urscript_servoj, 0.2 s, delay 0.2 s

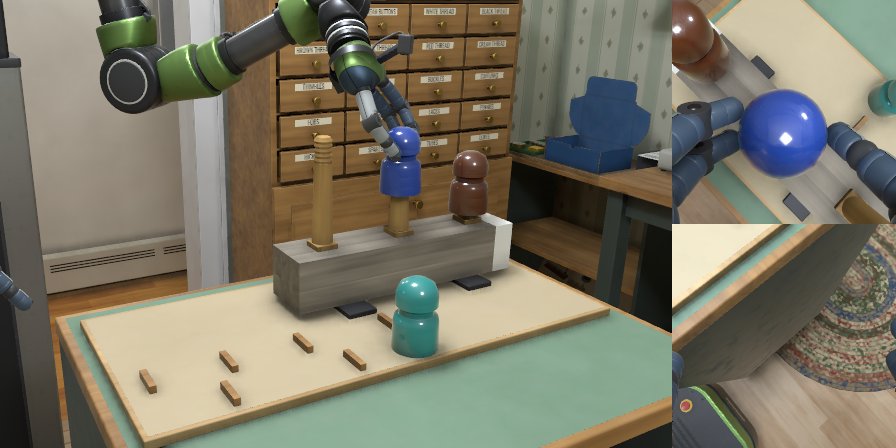R joints -11 4 91 48 -98 39, 515 -7 83, 39 43 -81, 80 -60 7, 126, tips 0 -75 146, 12 74 147, -12 74 147. L joints 46 6 112 42 -91 84, 492 537 222, 40 35 -85, 65 -76 -1, 52, tips 0 35 145, 12 -33 147, -12 -34 147. Torso joints 770. Base. Camera 1310 -27 433, -83 47 -32, 49 87 2
servoj([-0.1846, 0.0718, 1.5812, 0.8403, -1.7025, 0.6729]) # right
rq_move(0) # right
set_thumb([0.000, -0.075, 0.146]) # right
set_index([0.012, 0.074, 0.147]) # right
set_middle([-0.012, 0.074, 0.147]) # right
servoj([0.8103, 0.1123, 1.9554, 0.7390, -1.5802, 1.4599]) # left
rq_move(149) # left
set_thumb([0.000, 0.035, 0.145]) # left
set_index([0.012, -0.033, 0.147]) # left
set_middle([-0.012, -0.034, 0.147]) # left
set_torso([0.770])
set_base([0.000, 0.000, 0.0000])

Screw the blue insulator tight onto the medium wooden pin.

servoj([-0.1860, 0.0738, 1.5778, 0.8400, -1.7012, 0.6733]) # right
servoj([0.4465, 0.1598, 1.8940, -0.3114, -1.2366, 2.7165]) # left
rq_move(161) # left
set_thumb([0.000, 0.033, 0.145]) # left
set_index([0.012, -0.031, 0.147]) # left
set_middle([-0.012, -0.032, 0.147]) # left
set_base([0.000, 0.000, -0.0001])
